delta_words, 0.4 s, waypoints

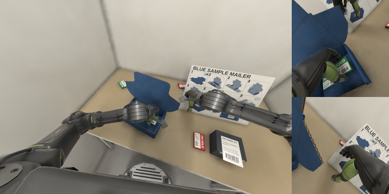R 245 456 349, 1 99 13, 11 -13 99, 79, tips 15 0 124, 21 94 125, 4 94 125, -12 94 122, -27 92 108. L 37 512 280, 1 100 -1, -51 0 -86, 54, tips 15 -11 125, 21 -79 126, 4 -80 125, -12 -79 121, -27 -77 109. Base. Head 7 49. Camera 583, 0 75 66, 100 0 0

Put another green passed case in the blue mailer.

R right 0 open 1t500500500i500500500m500500500r500500500l499503499 L down 48 tipaway 0 close 15t500486499i500510499m500502500r500503500l500500500 B500500500
